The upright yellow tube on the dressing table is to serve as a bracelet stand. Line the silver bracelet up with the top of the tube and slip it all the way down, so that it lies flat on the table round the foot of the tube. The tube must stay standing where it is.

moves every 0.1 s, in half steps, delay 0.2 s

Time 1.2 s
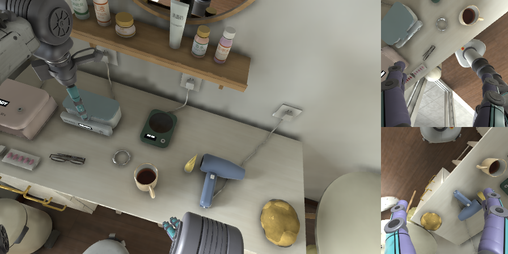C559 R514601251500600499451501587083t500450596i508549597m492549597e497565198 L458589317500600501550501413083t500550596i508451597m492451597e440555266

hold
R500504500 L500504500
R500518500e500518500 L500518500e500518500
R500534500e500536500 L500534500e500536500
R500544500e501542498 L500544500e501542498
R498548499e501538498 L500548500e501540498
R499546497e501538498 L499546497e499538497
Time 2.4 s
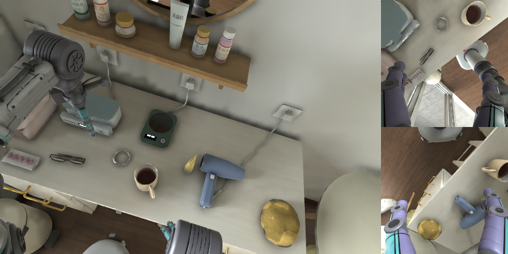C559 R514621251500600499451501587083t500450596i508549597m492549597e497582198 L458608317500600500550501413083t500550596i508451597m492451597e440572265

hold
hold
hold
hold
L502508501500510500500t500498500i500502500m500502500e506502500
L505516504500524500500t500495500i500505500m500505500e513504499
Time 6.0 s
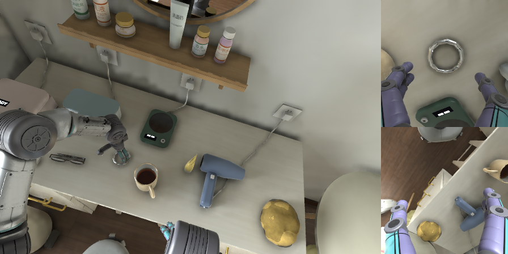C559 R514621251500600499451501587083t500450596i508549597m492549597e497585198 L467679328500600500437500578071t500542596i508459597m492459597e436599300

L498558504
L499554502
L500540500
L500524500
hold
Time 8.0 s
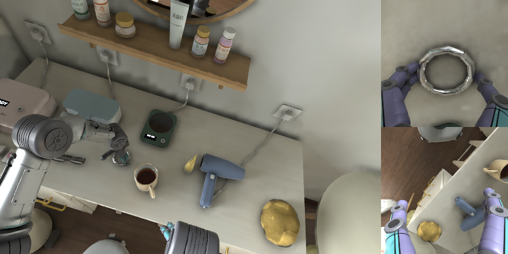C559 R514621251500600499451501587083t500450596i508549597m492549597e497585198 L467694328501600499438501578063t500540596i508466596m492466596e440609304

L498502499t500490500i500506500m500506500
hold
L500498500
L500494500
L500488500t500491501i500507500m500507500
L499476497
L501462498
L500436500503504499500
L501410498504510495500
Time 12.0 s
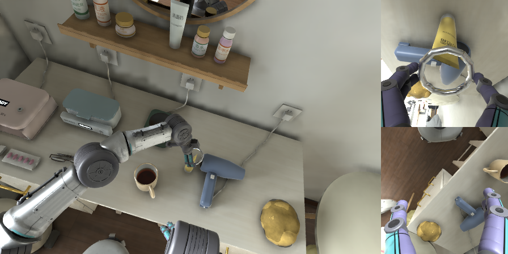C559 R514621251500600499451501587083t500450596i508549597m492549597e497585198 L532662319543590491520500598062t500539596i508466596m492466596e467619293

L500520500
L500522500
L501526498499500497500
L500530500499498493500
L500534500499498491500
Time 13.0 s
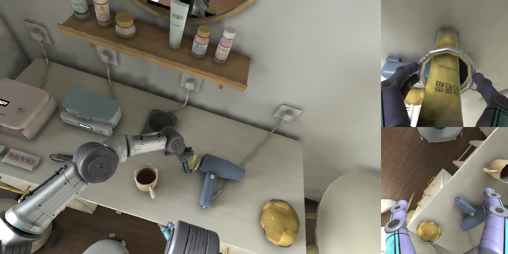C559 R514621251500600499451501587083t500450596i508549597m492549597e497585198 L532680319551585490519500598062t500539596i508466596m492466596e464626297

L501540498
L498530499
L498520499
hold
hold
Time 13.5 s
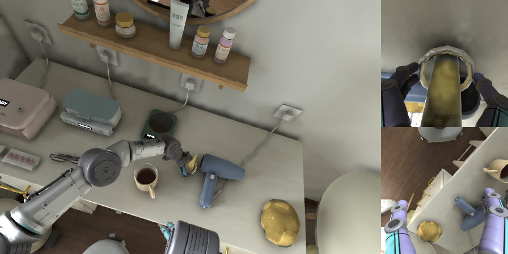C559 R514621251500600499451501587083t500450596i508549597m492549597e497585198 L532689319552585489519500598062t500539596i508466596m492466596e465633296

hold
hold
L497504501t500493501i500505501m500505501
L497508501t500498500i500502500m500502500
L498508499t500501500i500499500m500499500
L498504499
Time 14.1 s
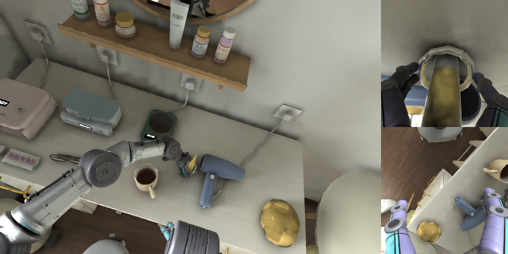C559 R514621251500600499451501587083t500450596i508549597m492549597e497585198 L532690320552585489519500598062t500539596i508466597m492466597e465634296

L496490500t500504500i500494500m500494500
L491472501t500506500i500492500m500492500
L486452503t500504500i500493500m500493500
L481436503t500501500
L477422503
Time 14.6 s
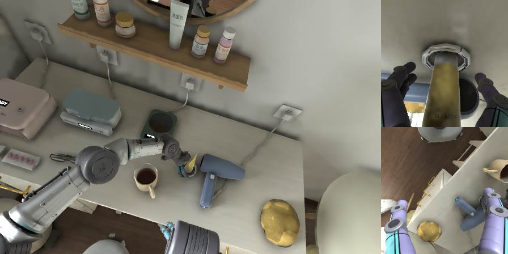C559 R514621251500600499451501587083t500450596i508549597m492549597e497585198 L530685320552585490519500598073t500544596i508460597m492460597e462629299

L472414506
L465416505
L461424505
L463440506
L467458506
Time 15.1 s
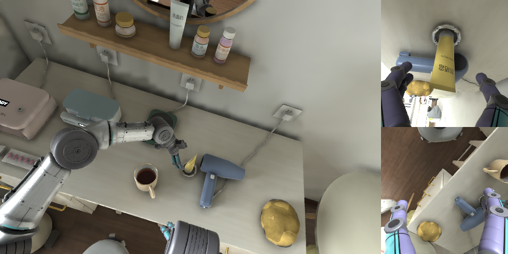C559 R514621251500600499451501587083t500450596i508549597m492549597e497585198 L520662322552585490519500598073t500543596i508458597m492458597e451612301

L481478503
hold
hold
L500500500
hold
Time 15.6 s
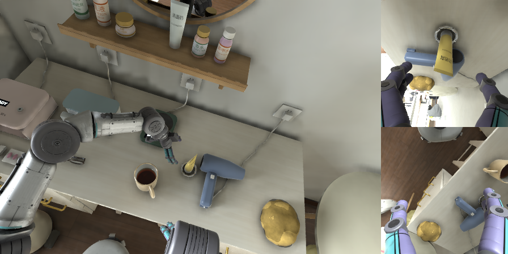C559 R514621251500600499451501587083t500450596i508549597m492549597e497585198 L517658322552585490519500598073t500543596i508458597m492458597e447608302

hold
hold
hold
hold
hold
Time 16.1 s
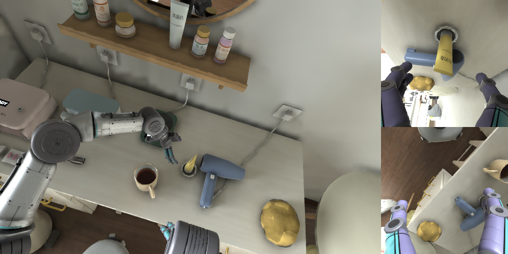C559 R514621251500600499451501587083t500450596i508549597m492549597e497585198 L517658322552585490519500598073t500543596i508458597m492458597e447608302

done
